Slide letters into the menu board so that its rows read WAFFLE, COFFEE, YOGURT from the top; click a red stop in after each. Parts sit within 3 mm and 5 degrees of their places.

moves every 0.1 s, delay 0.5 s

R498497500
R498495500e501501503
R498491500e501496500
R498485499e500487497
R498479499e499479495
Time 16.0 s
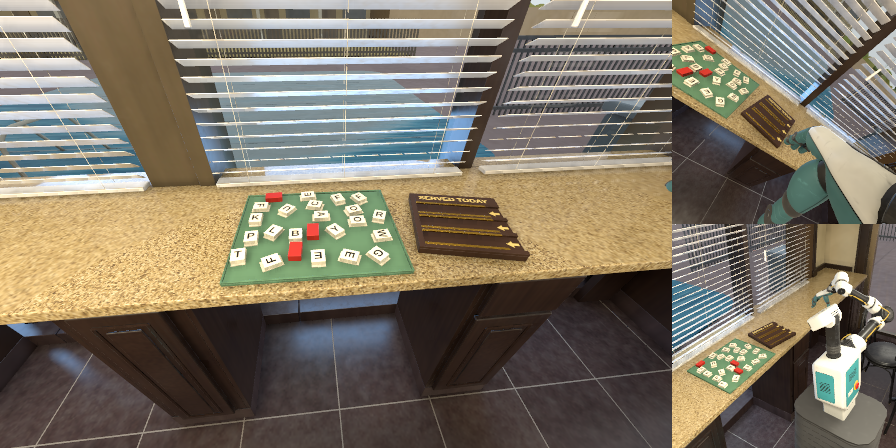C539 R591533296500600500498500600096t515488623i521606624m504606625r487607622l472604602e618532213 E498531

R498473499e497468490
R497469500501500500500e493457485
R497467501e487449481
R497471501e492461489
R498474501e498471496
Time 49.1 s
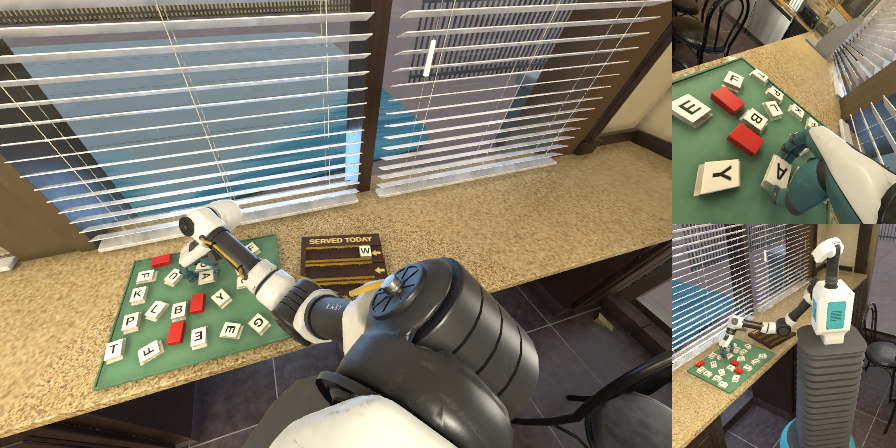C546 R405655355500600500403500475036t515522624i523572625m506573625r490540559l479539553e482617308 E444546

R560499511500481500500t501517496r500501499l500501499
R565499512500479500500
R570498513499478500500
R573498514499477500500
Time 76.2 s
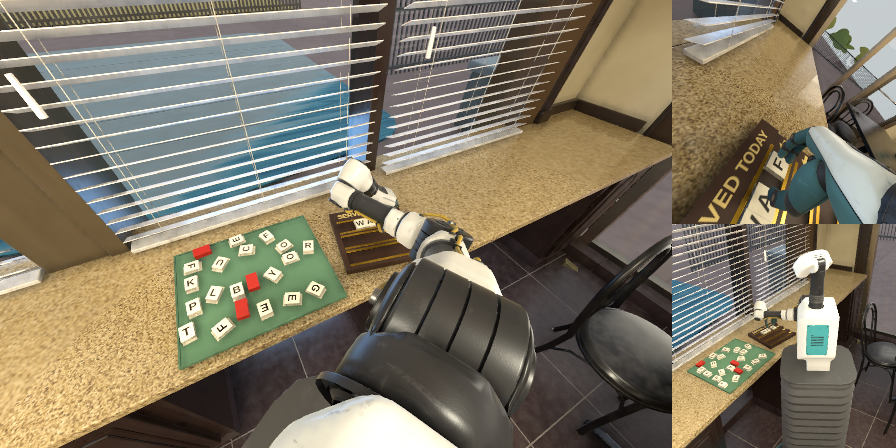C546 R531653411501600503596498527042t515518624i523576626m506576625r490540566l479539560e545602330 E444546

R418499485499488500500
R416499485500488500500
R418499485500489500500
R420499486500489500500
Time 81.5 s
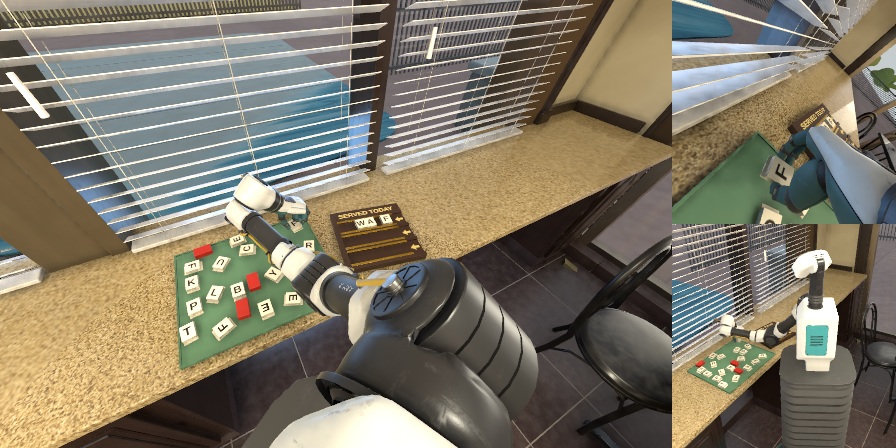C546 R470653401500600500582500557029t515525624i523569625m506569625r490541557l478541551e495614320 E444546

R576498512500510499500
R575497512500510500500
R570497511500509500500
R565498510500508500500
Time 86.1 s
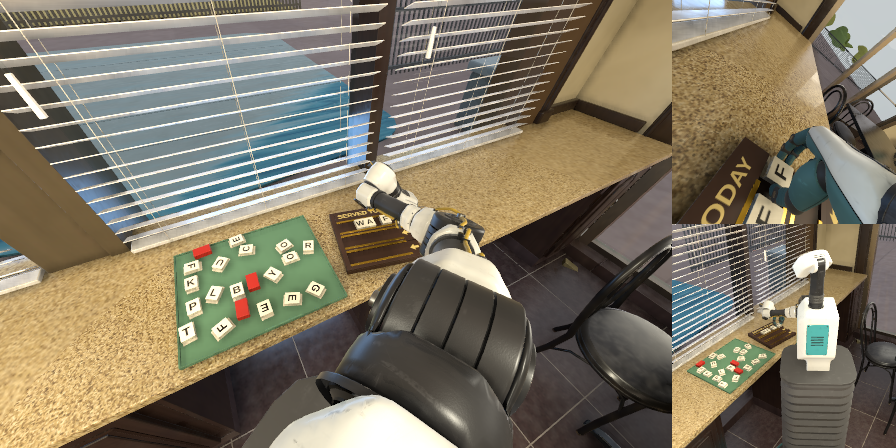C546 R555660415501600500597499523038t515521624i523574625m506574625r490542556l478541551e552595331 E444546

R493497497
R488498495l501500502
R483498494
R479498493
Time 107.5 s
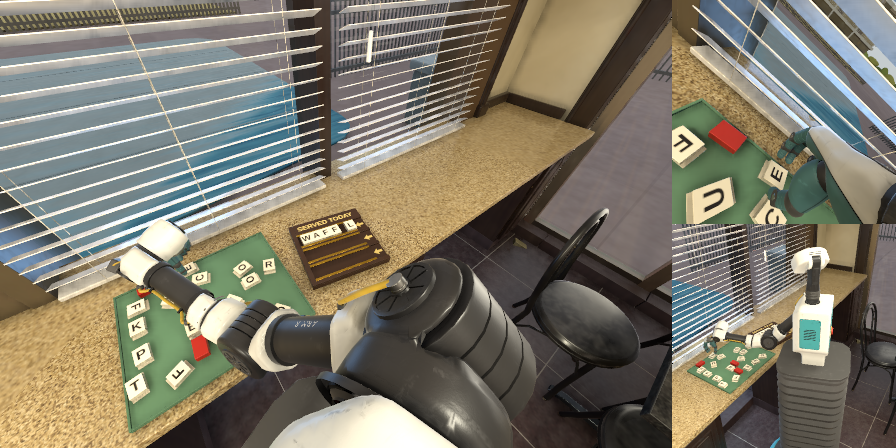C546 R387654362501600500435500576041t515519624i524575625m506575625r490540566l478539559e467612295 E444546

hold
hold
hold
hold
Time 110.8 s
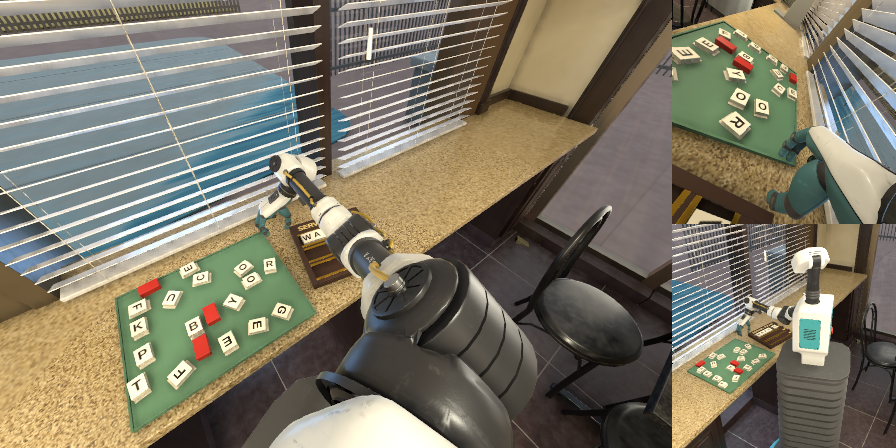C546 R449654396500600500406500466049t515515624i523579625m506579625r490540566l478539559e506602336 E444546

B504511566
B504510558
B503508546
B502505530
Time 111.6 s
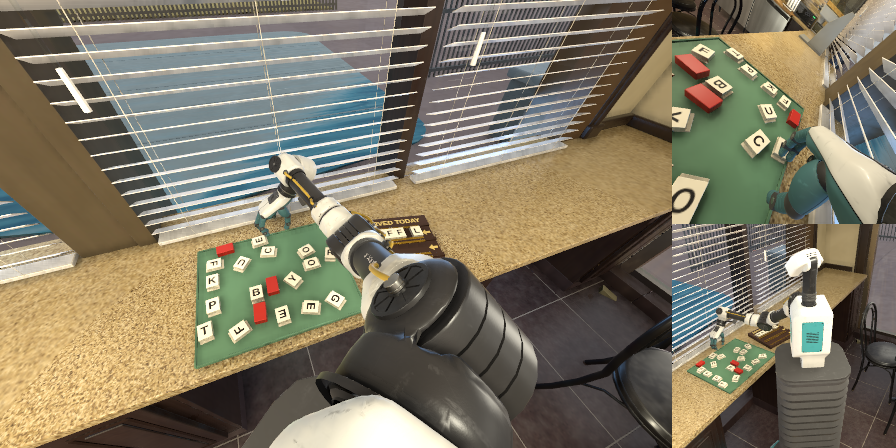C546 R450654395500600500406500467049t515515624i523579625m506579625r490540566l478539559e506602336 E444546

hold
hold
R497499498
R495500499
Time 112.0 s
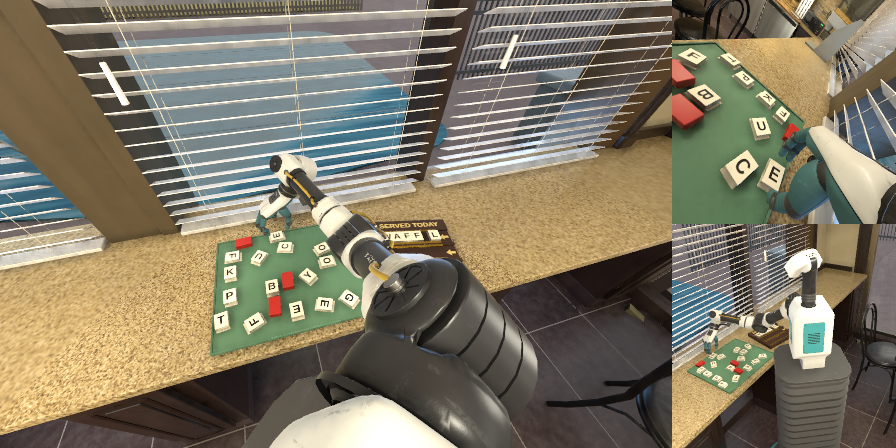C546 R450654396500600500406500467049t515515624i523579625m506579625r490540566l478539559e507602336 E444546

R493505499
R493508499
R495512498
R498513498
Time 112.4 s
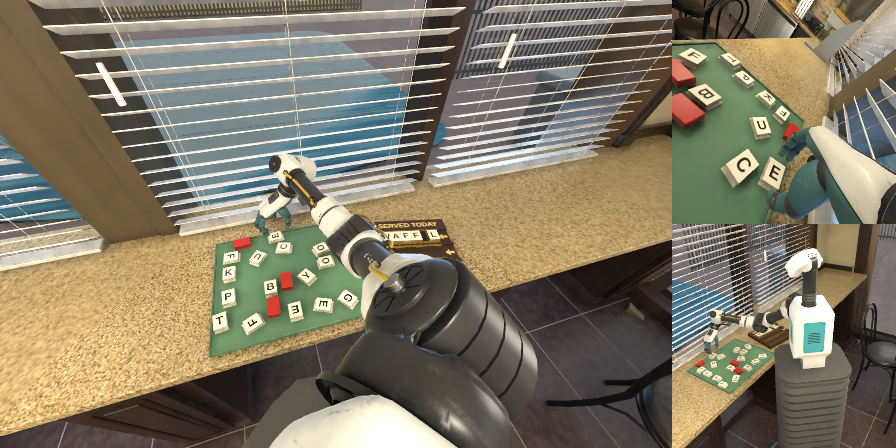C546 R449654395500600500406500467049t515515624i523579625m506579625r490540566l478539559e507602336 E444546

R500511498
R500508498
R500503498
hold
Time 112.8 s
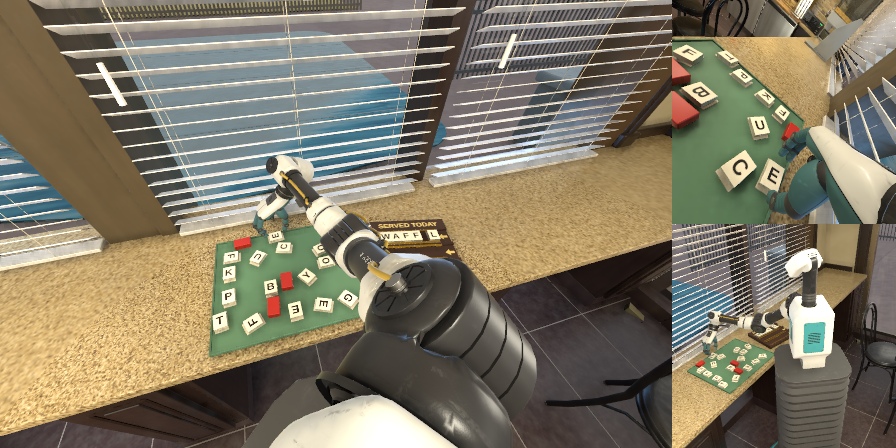C546 R447657396500600500406500467049t515515624i523579625m506579625r490540566l478539559e502601335 E444546

hold
hold
hold
hold
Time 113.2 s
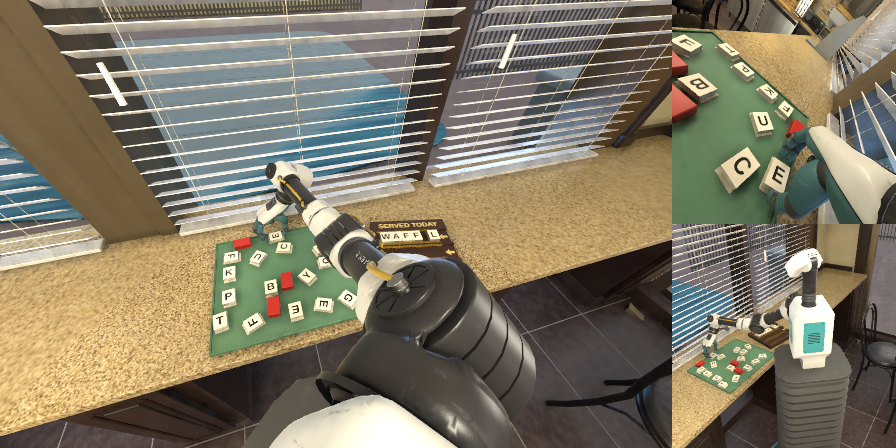C546 R446662396500600500406500467049t515515624i523579625m506579625r490540566l478539559e500601335 E444546

R501497498
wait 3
Rt500512500i500489500m500488500
hold
Rt500502500i501500500m500500499
Rt501507499i500500499m500500499r500500499l501500499
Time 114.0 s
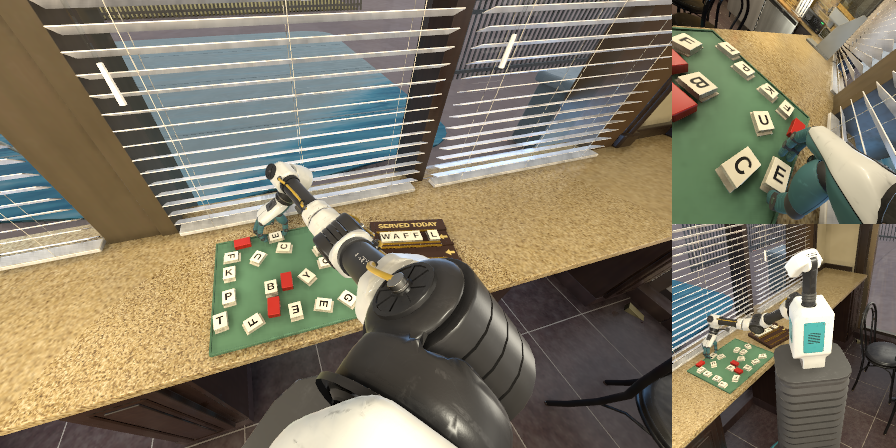C546 R446662396500600500406500467049t515515624i523579625m506579625r490540566l478539559e500601335 E444546

Rt501515497i499496499m500497498r500500497l501500497
Rt501517496i499492499m500492498
R501495497r500500497l501500497
R501489497t501515497i499490499m499490498r500500497
R501483498r500500497l500501498
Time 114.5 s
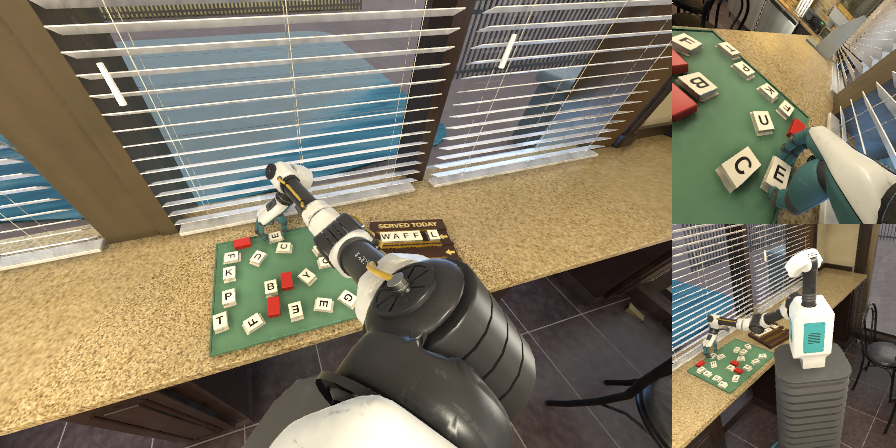C546 R446662396500600500406500467039t515519625i524574625m506574625r490540566l478539559e500601335 E444546

R502477499500501500500i499490498r500500497l500500498
R506477502500504500500t502517496i499491498m500492498r500500497l500500498
R513481506500509500500
R519489509500514500500r499501498l500501498
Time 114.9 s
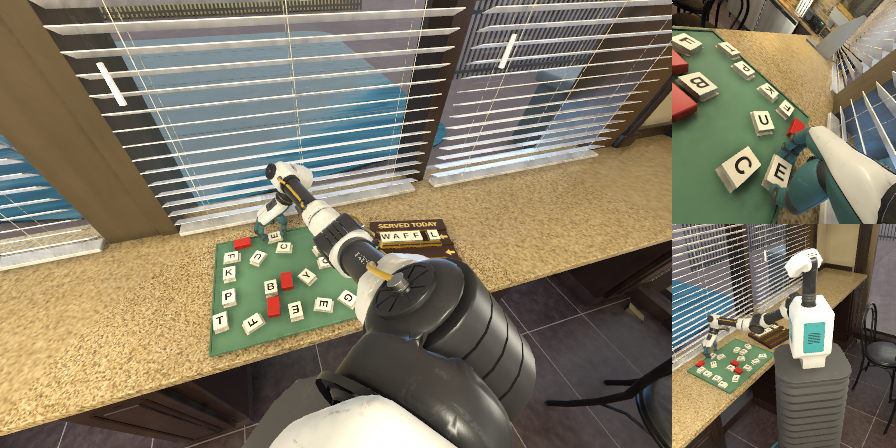C546 R446661395500600500406500467036t515523624i524574625m507574625r491540563l479539556e501601335 E444546

R524494512500517500500
R525498513500518500500
R524499513500517500500t501517496r500501499l500501499
R519500509500514500500
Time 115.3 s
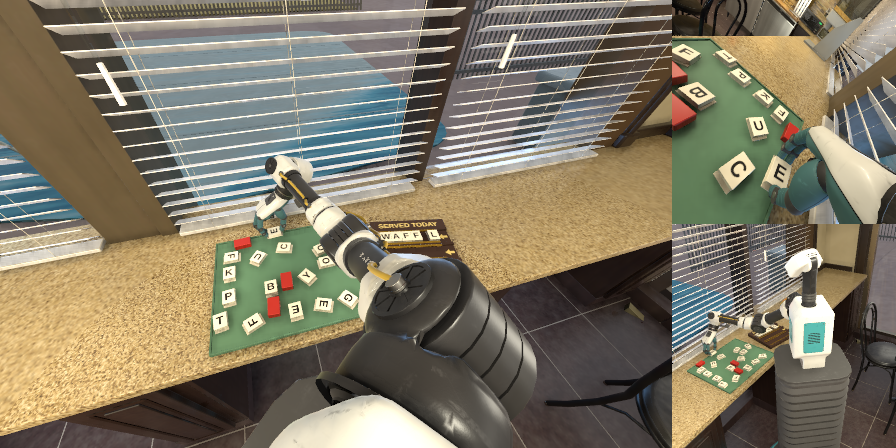C546 R448654396500600500405500470036t515522624i523573625m506573625r491540559l479539553e507602336 E444546

R513499506500510500500
R507499502r500501499l500501500
R503499500500502500500
hold
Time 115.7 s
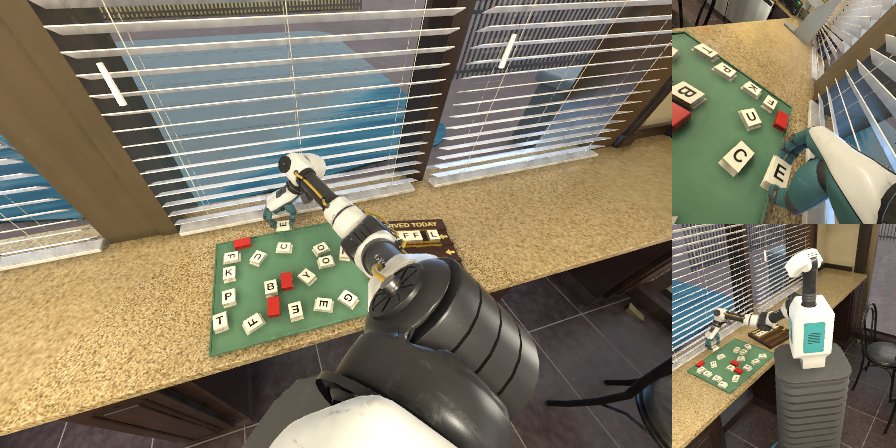C546 R456652401500600500400500491036t515522624i523573625m506573625r490541557l479540552e518603336 E444546

R500498499
hold
B499500499
R500498498 B495501491
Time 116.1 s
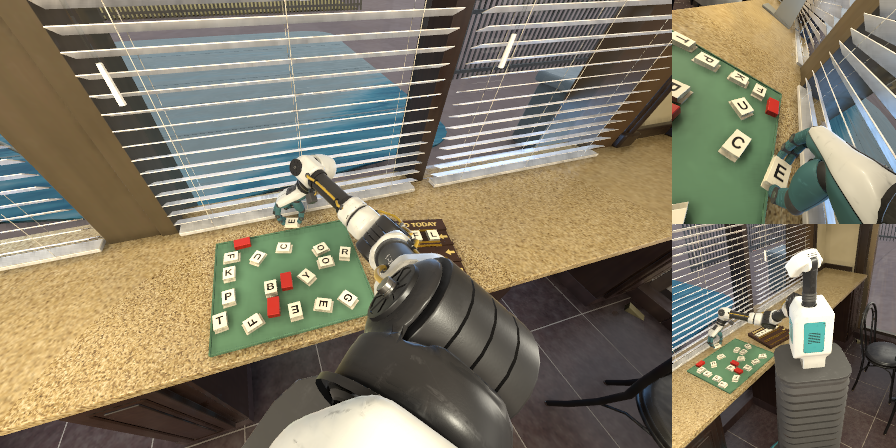C546 R461653404500600500400500503036t515522624i523573625m506573625r490542556l478542551e523603335 E444546

B488502476
B480503458
B473504444
B468505435
B466506433
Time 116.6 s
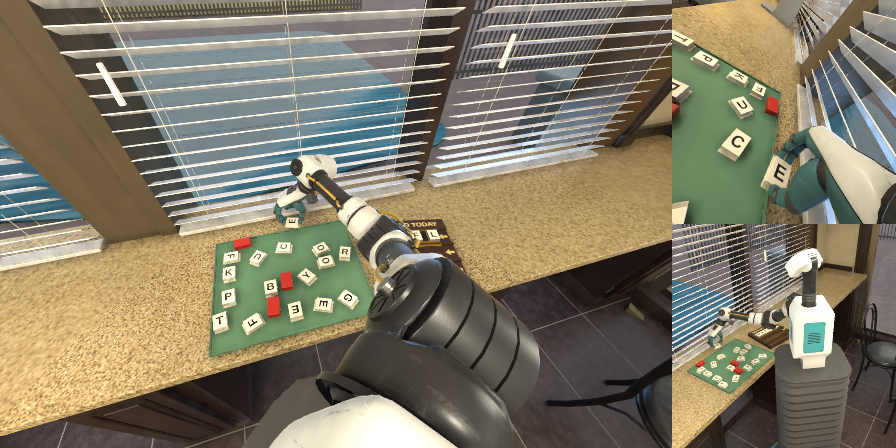C546 R461653404500600500400500504036t515522624i523573625m506573625r490542556l478542551e524603335 E444546

B467506434
B472505442
B478504453
B486503470
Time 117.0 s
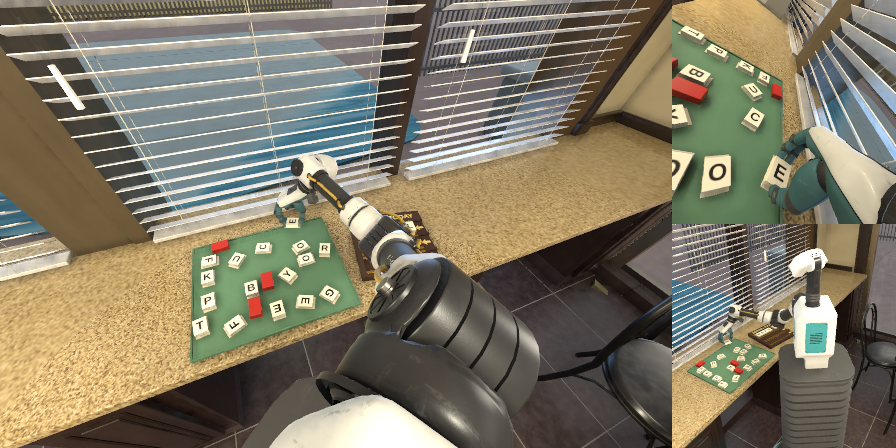C546 R462653403500600499400500504036t515522624i523573625m506573625r490542556l478542551e529603332 E444546

hold
hold
R498500502 B500500500
R505499503500504500500
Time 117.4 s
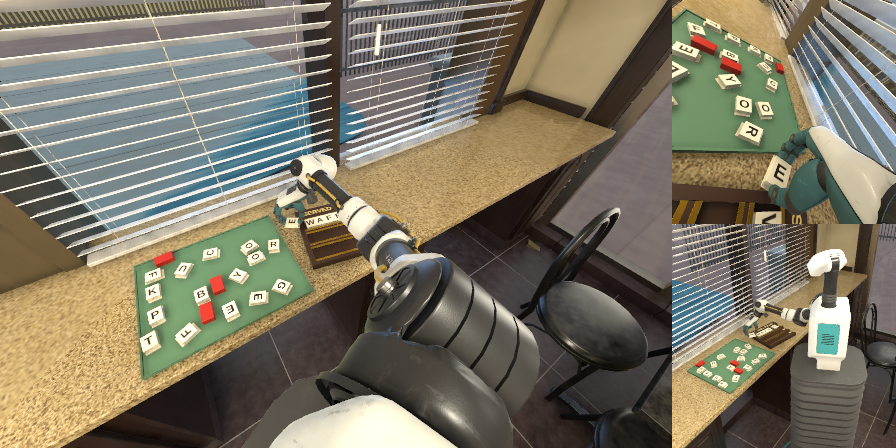C546 R460652404500600500400500504036t515522624i523573625m506573625r490542556l478542551e523603335 E444546

R514496504500509500500
R524496509501516500500
R530496516501521500500
R538498523500528500500
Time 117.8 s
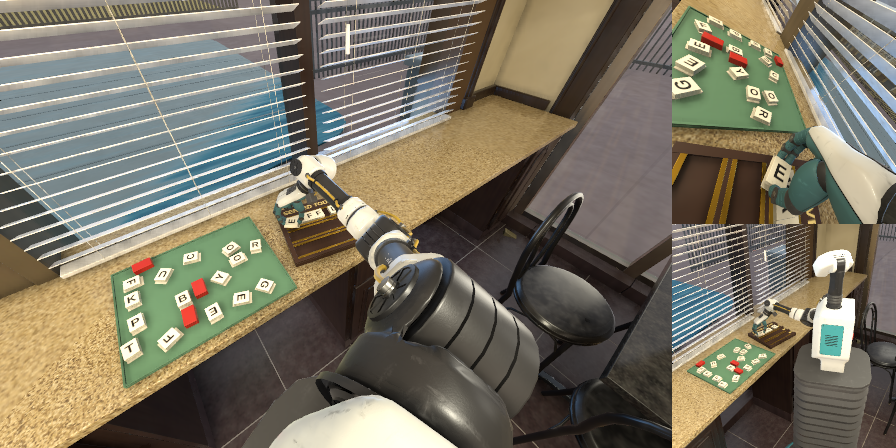C546 R461653404500600500400500504036t515522624i523573625m506573625r490542556l478542551e522603336 E444546

R543498527500532500500t500517496m500493498r500501499
R547498529500535500500
R548498529501536500500
R546500528501536500500
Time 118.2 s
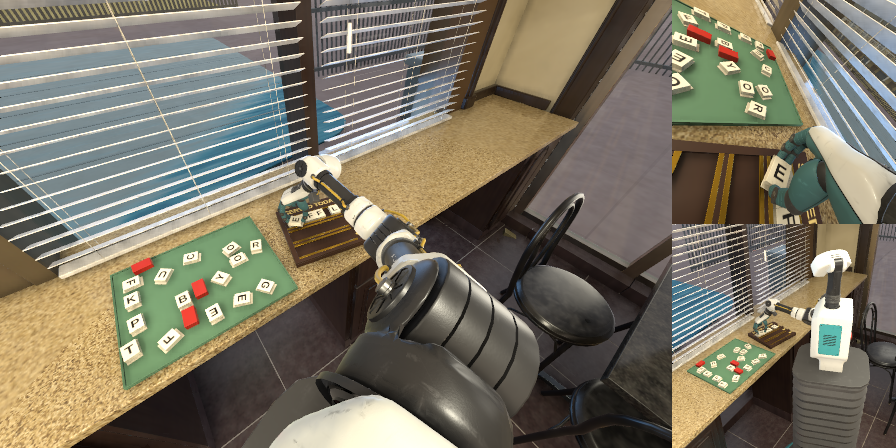C546 R467653407500600500402500518036t515522624i523573625m506573625r490542556l478542551e531602335 E444546

R544501526500534499500
R539503523500530499500
R532503519500525499500
R521504512500517500500
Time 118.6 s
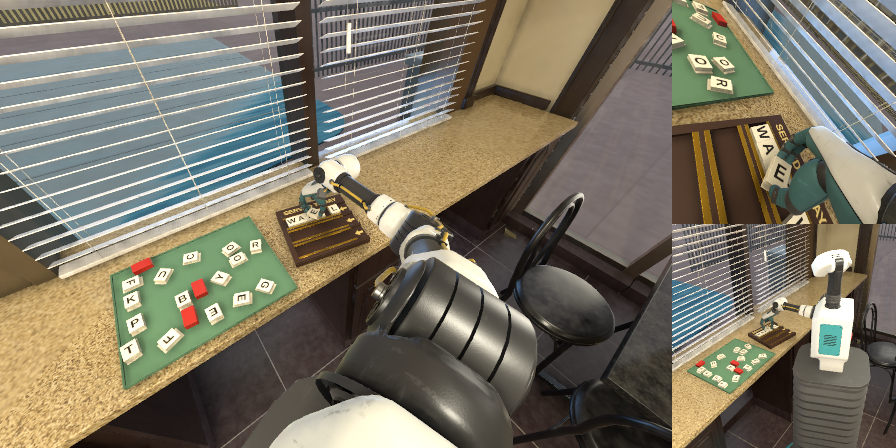C546 R484653418500600500418500557036t514522624i523573625m506573625r490543556l478542551e543597334 E444546

R511501506501510500500
R505500501
R502499499
hold
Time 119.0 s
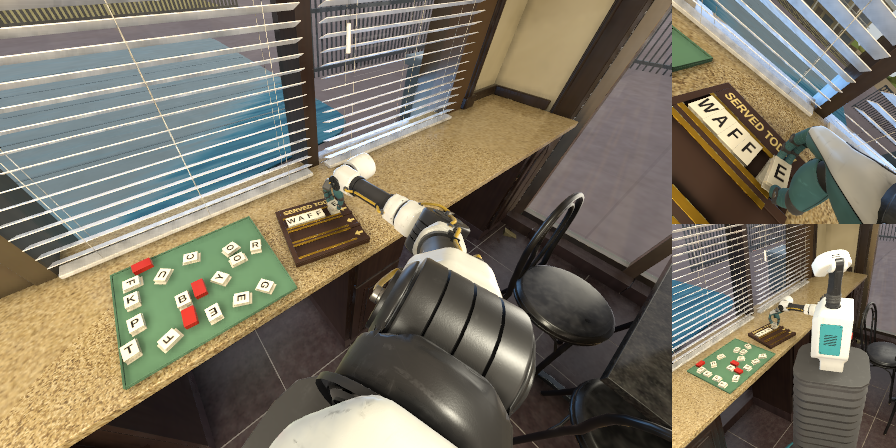C546 R500654428500600500449500586036t514522624i523573625m506573625r490543556l478542551e546596334 E444546

hold
hold
hold
R499498498
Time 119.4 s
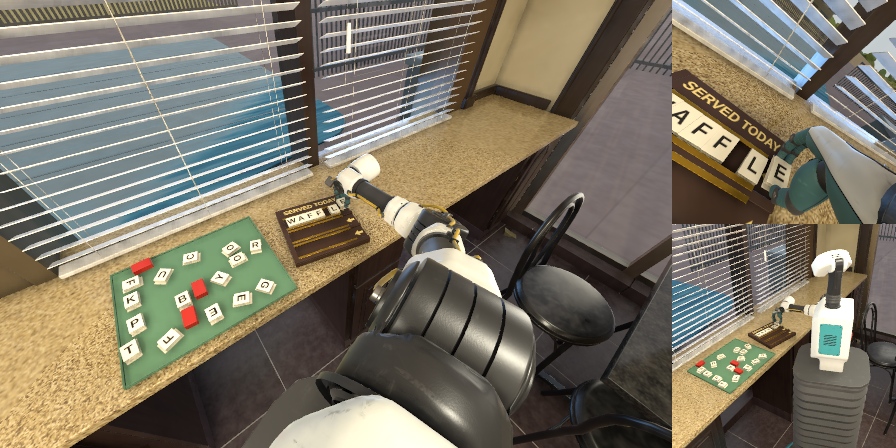C546 R505655431500600500461500592036t514522624i523573625m506573625r490543556l478542551e545597334 E444546

R498498498
Rt502517496
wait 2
R501499498500501500500
R501500496500501501500
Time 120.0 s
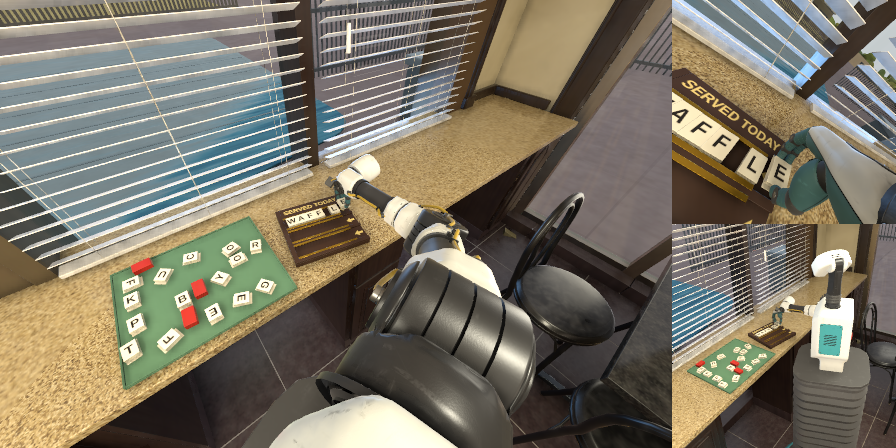C546 R504655431500600500461500592036t514522624i523573625m506573625r490543556l478542551e545597334 E444546

R502501495500502502500
R502501496
R501502497
R500502498
R499503498
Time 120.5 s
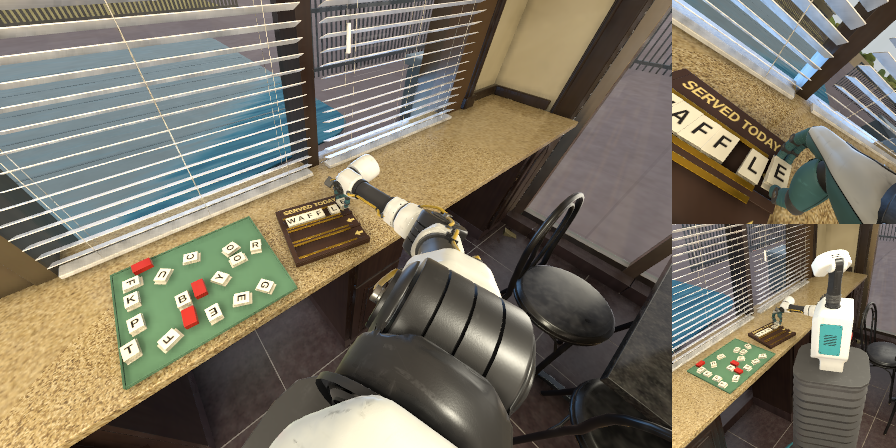C546 R504655431500600500461500592036t514522624i523573625m506573625r490543556l478542551e545597334 E444546

R500502498
R500502498
hold
hold
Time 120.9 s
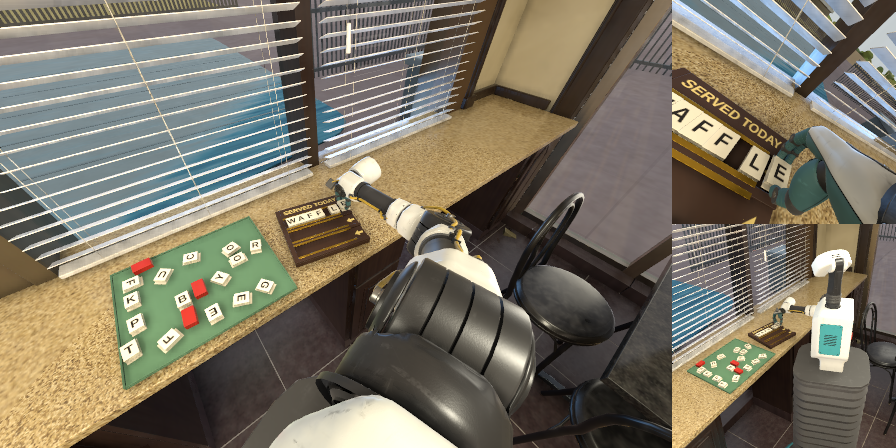C546 R505657430498600500463499593036t514522624i523573625m506573625r490543556l478542551e546597333 E444546

hold
R499499498t502513498i500494499m500494499
Rt501504500i500498500m500498500
Rt500499500i500501500m500501500
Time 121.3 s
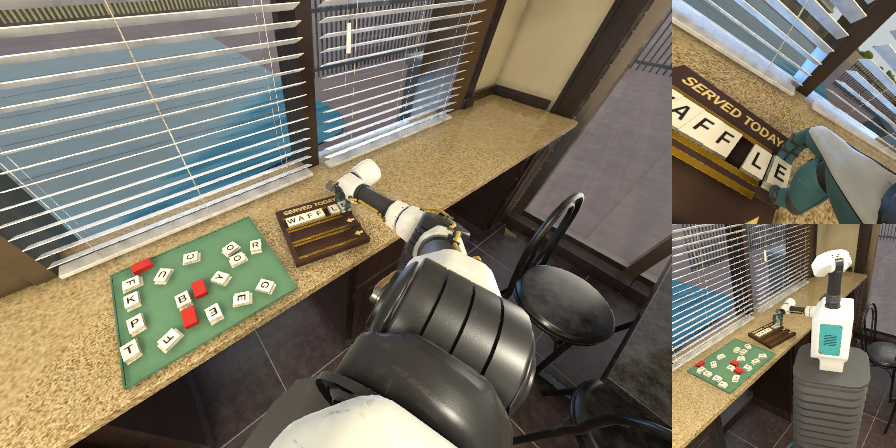C546 R505658430498600500463499593036t514522624i523573625m506573625r490543556l478542551e546598333 E444546

Rt500497500i500503500m500503500
Rt500495500i500505500m500505500
Rt500487500i500512500m500512500r500498504l501498502
R500498499t500485500i500509500m500509500r500499503l500499502
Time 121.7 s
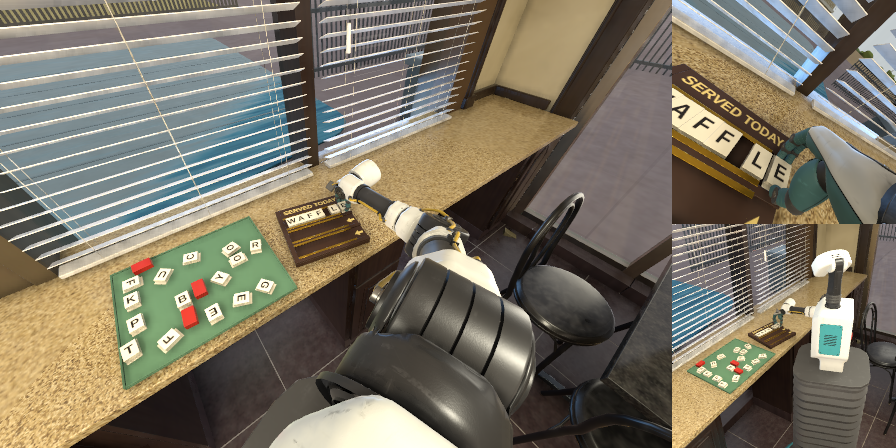C546 R505658430498600500463499593036t514522624i524573625m506573625r490543556l478542551e546598333 E444546

Rt501487499i500505500m500507500r500498506l500498505
Rt501497500l500500504
Rt500503500l500500502
Rm500500499r500500502l500500502
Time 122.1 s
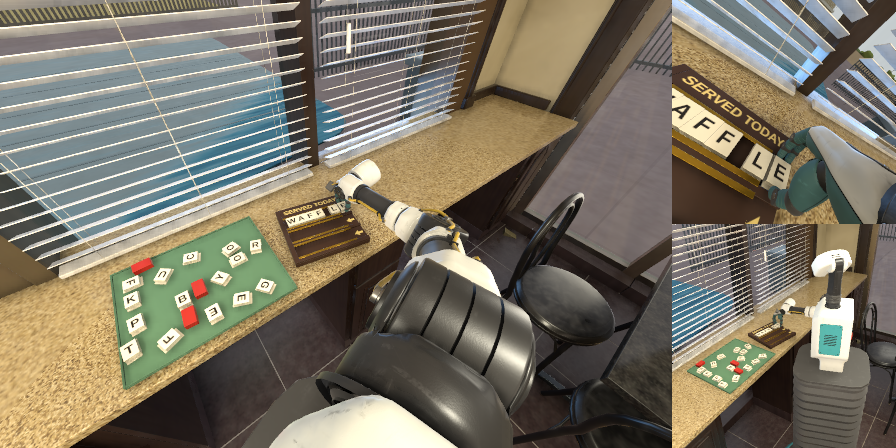C546 R505658430498600500463499593044t515518625i524578626m507578626r490543556l478542551e546598333 E444546

Rr500500502
Rm500499500r500500502
Rr500500502l501500501
R499496498r500500502l501500501
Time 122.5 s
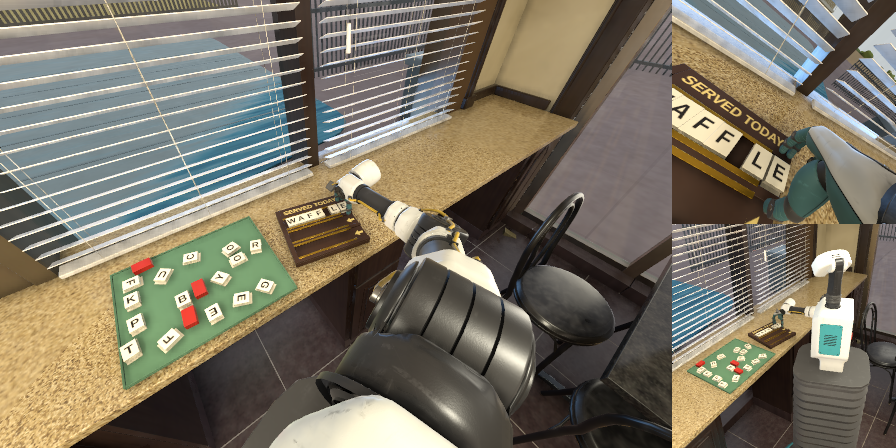C546 R505659430498600500463499593065t515505624i524585626m507586626r490540562l478540556e545598333 E444546

R496491497500498500500m500499500
R492485494500495500500l500499501
R482484488500487500500
R471486482500480500500
R458492475500472500500
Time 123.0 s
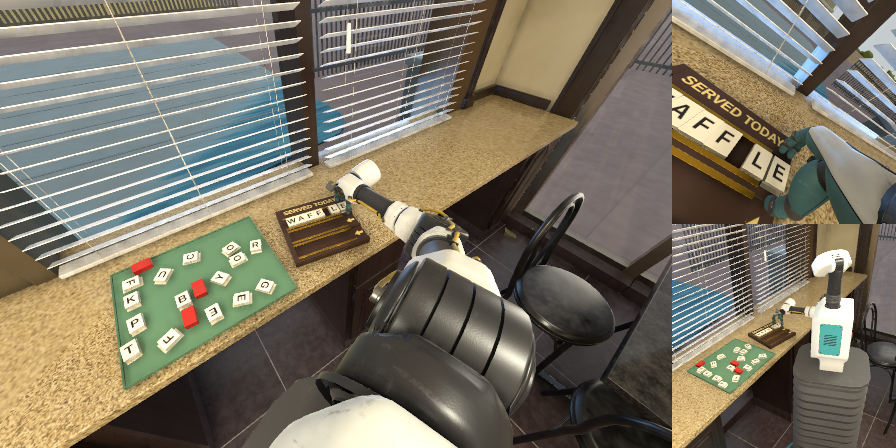C546 R505658430498600500463499593062t515508624i524585626m507585625r490540565l479540558e546598333 E444546

R450495470500466500500
R442498465500460500500
R439498463500458499500
R435498461500456500500
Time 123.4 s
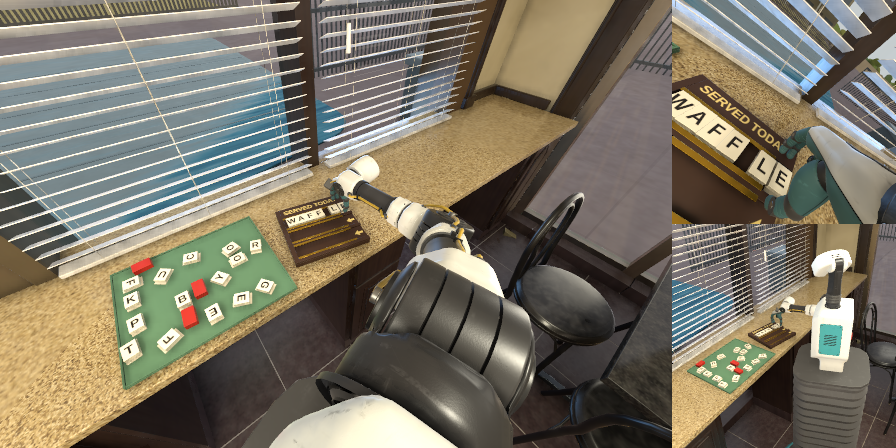C546 R499654426498600500449499586061t515509624i524585626m506585625r490540566l478539559e548595333 E444546

R436498462500456500500
R440499464500458500500
R444499466500461500500
R453499471501467500500
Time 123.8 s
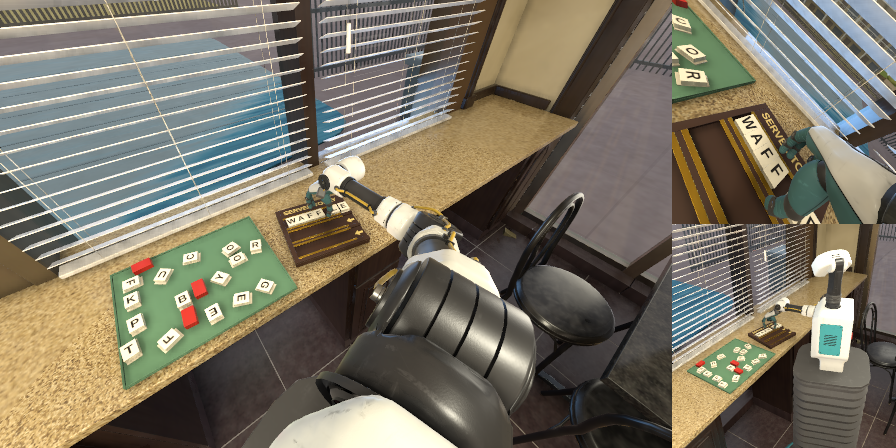C546 R478653414499600499414500551061t515509624i524585626m506585625r490540566l478539559e539600334 E444546

R461500476501473500500
R474500483501481500500
R485499489500489500500
R495498495500495500500
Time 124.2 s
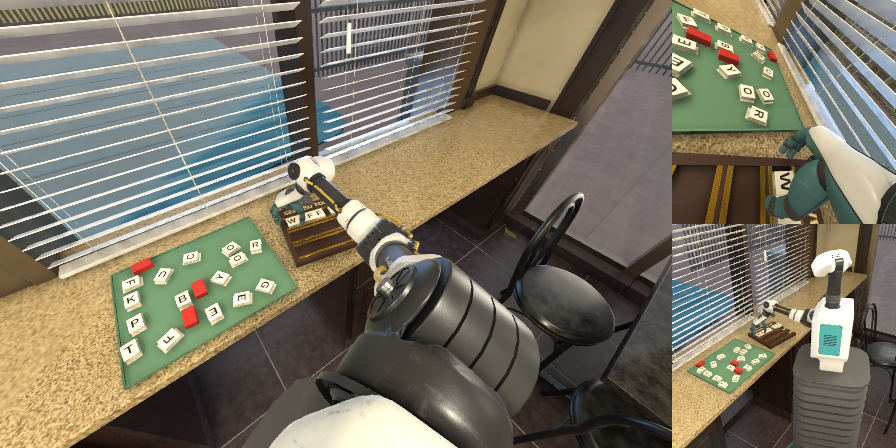C546 R454653401500600499400500498061t515509624i524585626m506585625r490540566l478539559e517604335 E444546

hold
R501498498
hold
hold
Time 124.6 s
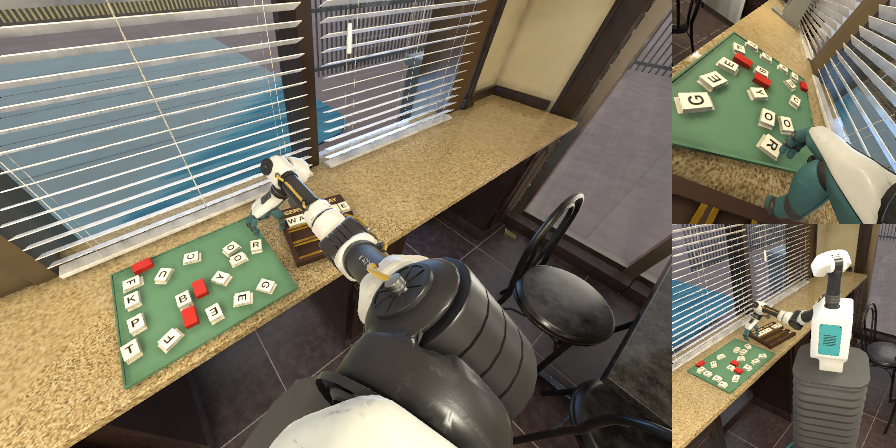C546 R443654394500600500405500470061t515509624i524585626m506585625r490540566l478539559e502602334 E444546

B502501503
B509504513
B519508527
B528513541
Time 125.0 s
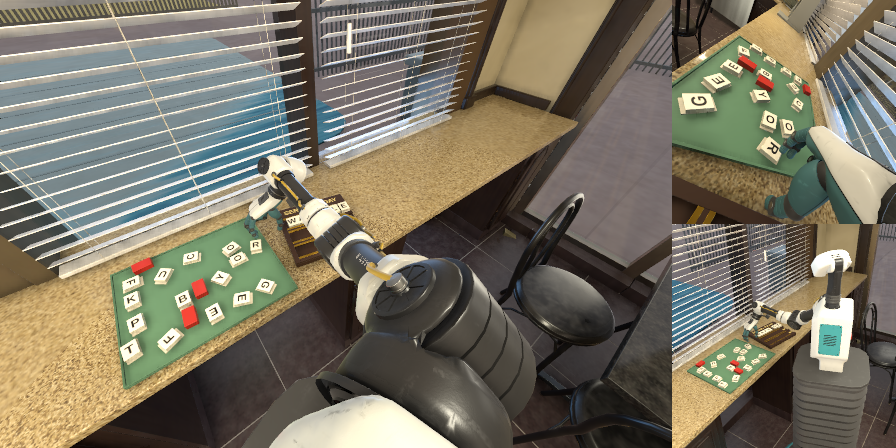C546 R442654394500600500405500469061t515509624i524585626m506585625r490540566l478539559e501602334 E444546

B535516551
B540519558
B541520561
B540520560
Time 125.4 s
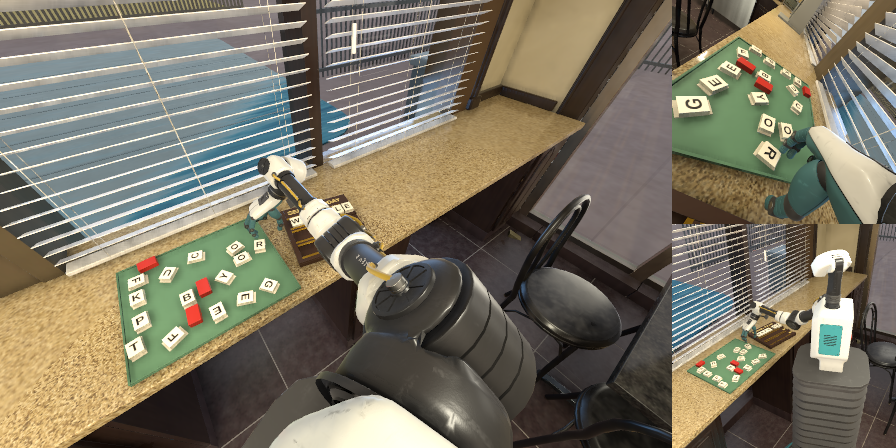C546 R441653394499600500405499469061t515509624i524585626m506585625r490540566l478539559e498602335 E444546

B536518554
B531515546
B524511535
B514506521
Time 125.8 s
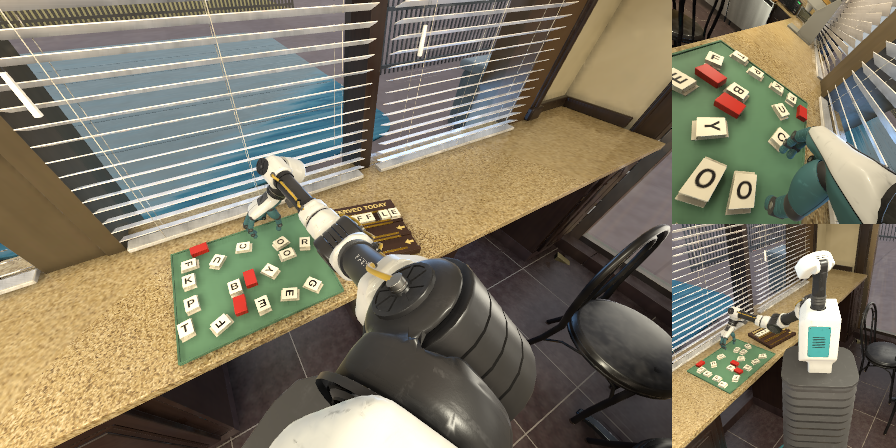C546 R442654393500600500405500469061t515509624i524585626m506585625r490540566l478539559e501602333 E444546

hold
hold
hold
hold
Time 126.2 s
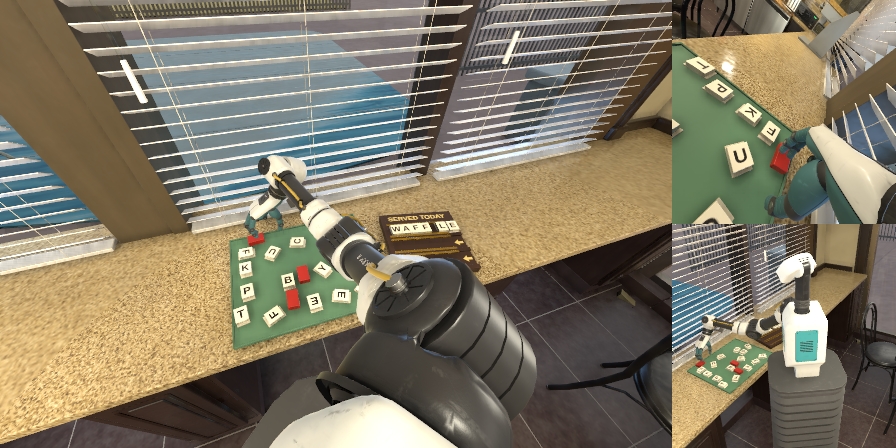C546 R443654394500600500405500469061t515509624i524585626m506585625r490540566l478539559e504602334 E444546

hold
hold
hold
hold
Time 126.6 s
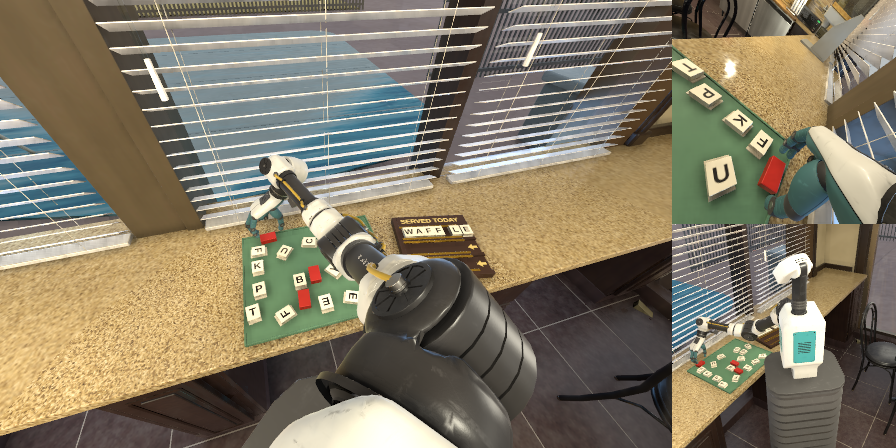C546 R443654394500600500405500469061t515509624i524585626m506585625r490540566l478539559e502602334 E444546

hold
hold
hold
R498499498
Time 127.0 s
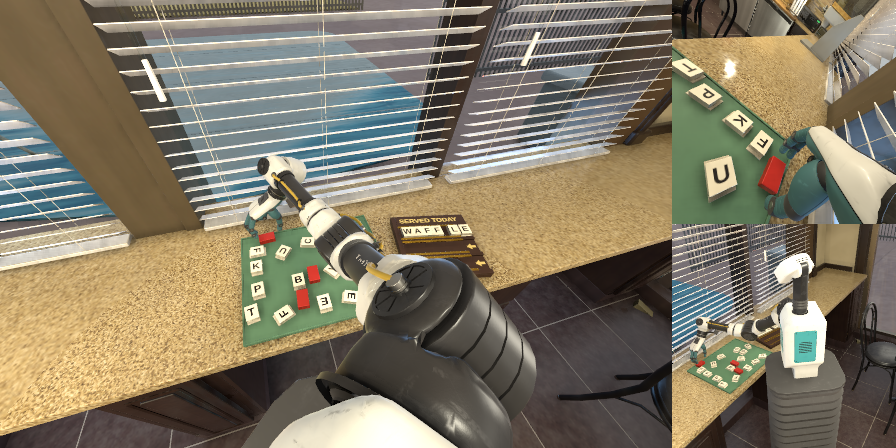C546 R442654394500600500405500469061t515509624i524585626m506585625r490540566l478539559e501602334 E444546

R496500498
R495504498
R495508498
R497511498
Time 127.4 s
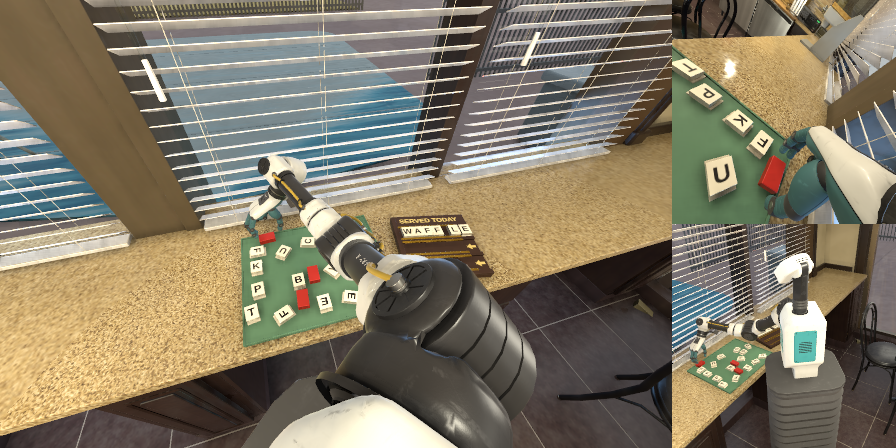C546 R442654394500600500405500469061t515509624i524585626m506585625r490540566l478539559e501602334 E444546

R499511498
R500509498
R501506498
R500502499
